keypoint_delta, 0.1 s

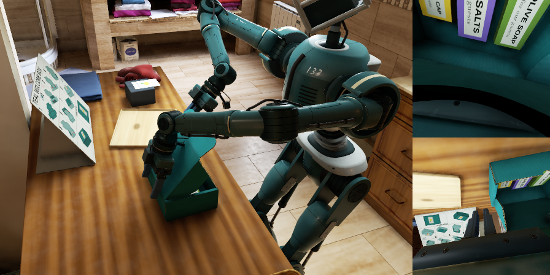R -58 631 1061, -65 70 -30, 44 2 -90, 11. L -146 703 811, -32 94 -13, 37 0 -93, 90. Base. Camera 778, 1 55 83, 100 -3 0

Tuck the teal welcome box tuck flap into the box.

R494468498516510487521515501 L501501499499499500499499500 B500500500
